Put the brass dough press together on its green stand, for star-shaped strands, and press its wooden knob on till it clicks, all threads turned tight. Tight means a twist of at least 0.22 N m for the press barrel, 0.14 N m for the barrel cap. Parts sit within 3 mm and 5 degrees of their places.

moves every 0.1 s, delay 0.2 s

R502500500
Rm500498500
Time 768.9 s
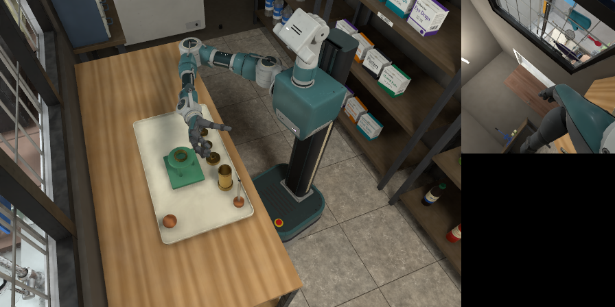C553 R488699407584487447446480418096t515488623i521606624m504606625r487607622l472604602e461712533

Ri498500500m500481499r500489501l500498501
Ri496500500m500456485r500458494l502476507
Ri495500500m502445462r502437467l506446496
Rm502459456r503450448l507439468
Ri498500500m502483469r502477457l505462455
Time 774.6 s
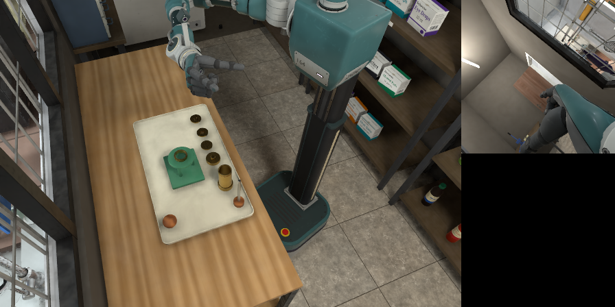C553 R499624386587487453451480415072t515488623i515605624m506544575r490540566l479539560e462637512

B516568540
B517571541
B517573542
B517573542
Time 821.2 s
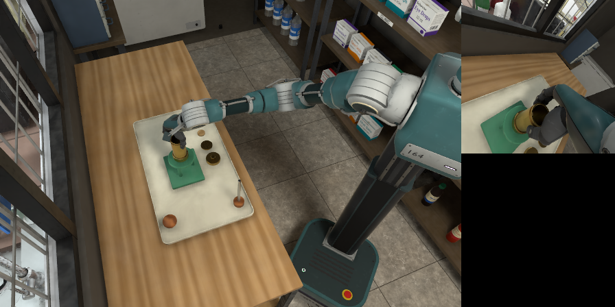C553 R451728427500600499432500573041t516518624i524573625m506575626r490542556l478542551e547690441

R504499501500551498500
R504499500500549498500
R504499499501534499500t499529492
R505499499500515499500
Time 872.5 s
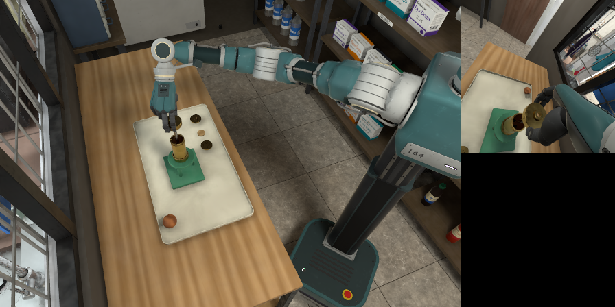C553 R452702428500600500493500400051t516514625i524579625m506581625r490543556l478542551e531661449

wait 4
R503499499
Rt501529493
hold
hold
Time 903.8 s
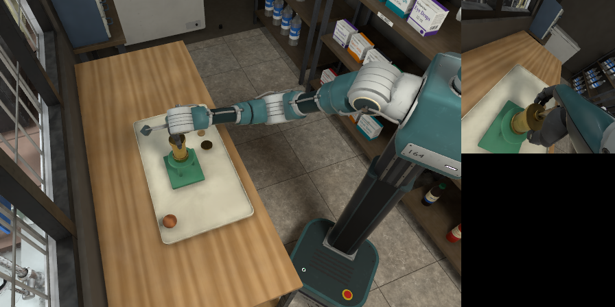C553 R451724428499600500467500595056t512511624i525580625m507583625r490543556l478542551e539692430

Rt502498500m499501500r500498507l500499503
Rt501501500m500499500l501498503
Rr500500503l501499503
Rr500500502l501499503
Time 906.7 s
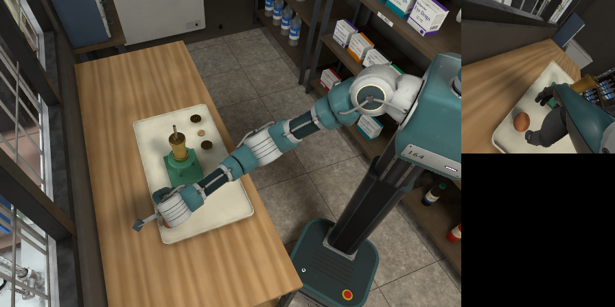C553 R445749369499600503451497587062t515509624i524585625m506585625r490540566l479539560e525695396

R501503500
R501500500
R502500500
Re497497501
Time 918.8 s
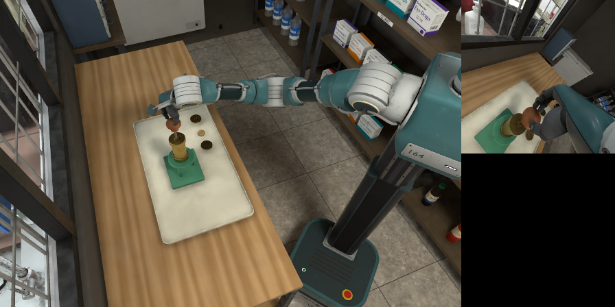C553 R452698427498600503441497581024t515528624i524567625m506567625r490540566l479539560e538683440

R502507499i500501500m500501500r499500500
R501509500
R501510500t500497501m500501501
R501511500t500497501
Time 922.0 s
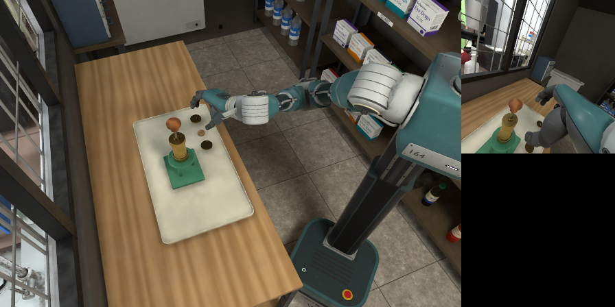C553 R478687420453587514450461578065t515507624i524586625m506587625r490540566l479539559e565693446

hold
hold
hold
hold
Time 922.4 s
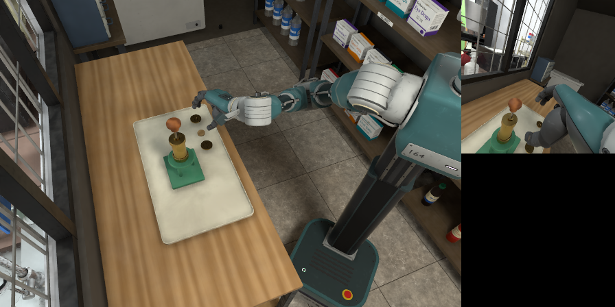C553 R478688420453587514451461578065t515507624i524586625m506587625r490540566l479539559e566693447

hold
hold
hold
hold
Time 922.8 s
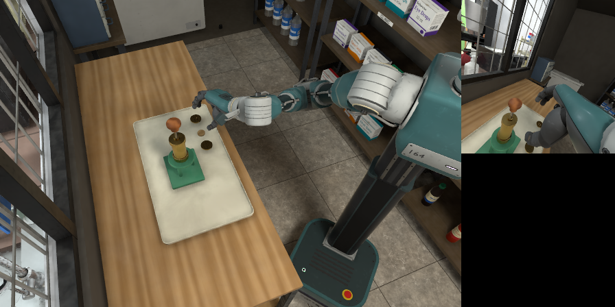C553 R478687420453587514451461578065t515507624i524586625m506587625r490540566l479539559e566693447

hold
hold
hold
hold
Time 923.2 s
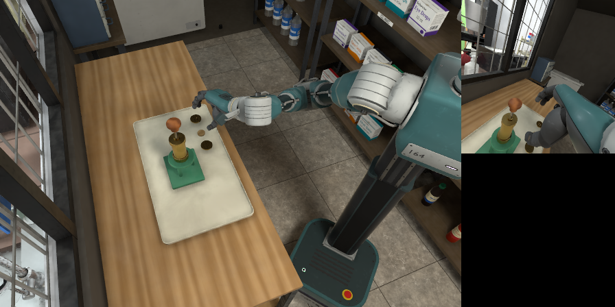C553 R478688420453587514451461578065t515507624i524586625m506587625r490540566l479539559e566693447

done
